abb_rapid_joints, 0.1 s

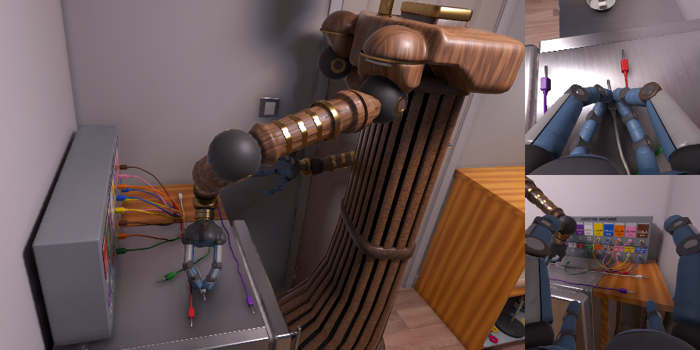R joints 5 -59 10 125 134 -52 3, 318 -180 155, 88 45 17, 44 -59 -68, 195, tips 0 -110 179, 109 0 179, 0 109 179, -109 0 179. L joints 36 83 -132 109 63 -100 -48, 519 357 38, -3 72 -70, 69 52 51, 11, tips 0 13 176, 10 0 175, 4 -18 178, -16 4 177. Torso joints 446. Base. Camera 485 1170 810, -11 -88 -45, -99 7 10
T_ROB_R: MoveAbsJ [4.9,-59.0,9.7,125.1,134.3,-52.0,3.1], vmax, fine, tool0;
T_ROB_R: g_MoveTo 195.4;
T_ROB_R: Set_thumb [0.0,-109.6,178.9];
T_ROB_R: Set_index [109.4,0.0,179.0];
T_ROB_R: Set_middle [0.0,109.4,179.0];
T_ROB_R: Set_ring [-109.4,0.0,179.0];
T_ROB_L: MoveAbsJ [35.6,83.2,-132.2,109.4,63.1,-99.7,-48.0], vmax, fine, tool0;
T_ROB_L: g_MoveTo 11.4;
T_ROB_L: Set_thumb [0.0,13.1,175.8];
T_ROB_L: Set_index [10.2,0.0,174.7];
T_ROB_L: Set_middle [4.2,-17.9,178.1];
T_ROB_L: Set_ring [-15.7,4.2,177.1];
Set_torso [446.0];
Set_base [0.0,0.0,0.0];

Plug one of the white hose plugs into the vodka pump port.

T_ROB_L: MoveAbsJ [35.7,84.6,-130.6,111.1,64.7,-101.2,-47.8], vmax, fine, tool0;
T_ROB_L: g_MoveTo 0.0;
T_ROB_L: Set_thumb [0.0,16.1,177.8];
T_ROB_L: Set_index [13.2,0.0,176.7];
T_ROB_L: Set_middle [0.1,-14.9,177.1];
T_ROB_L: Set_ring [-13.8,0.2,177.0];
